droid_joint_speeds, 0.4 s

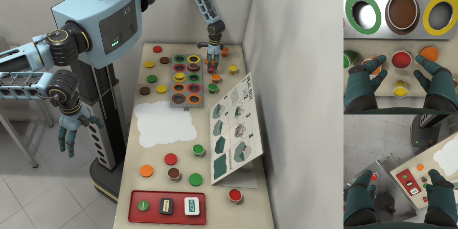R joints 85 114 -72 139 101 -97 -64, 269 -392 373, 0 0 -100, 0 100 0, 112, tips 19 -66 131, 19 66 131, -19 66 131, -19 -66 131. L joints 60 91 -109 100 80 -42 -45, 287 493 66, 1 0 -100, -52 85 0, 59, tips 19 37 131, 19 -37 131, -19 -38 131, -19 37 131. Torso joints 895. Base. Camera 809 -693 1134, -36 54 -76, 83 56 0

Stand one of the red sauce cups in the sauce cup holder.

[0.00, 0.01, 0.00, 0.00, 0.00, 0.00, 0.00, 0.00, 0.000, 0.000, 0.000, 0.000, 0.000, 0.000, 0.000, 0.000, 0.000, 0.000, 0.000, 0.000, -0.10, -0.17, -0.05, -0.18, 0.02, 0.16, 0.03, 0.62, 0.000, -0.011, 0.000, 0.000, 0.010, 0.000, 0.000, 0.010, 0.000, 0.000, -0.010, 0.000, 0.000, 0.000, 0.000, 0.000]
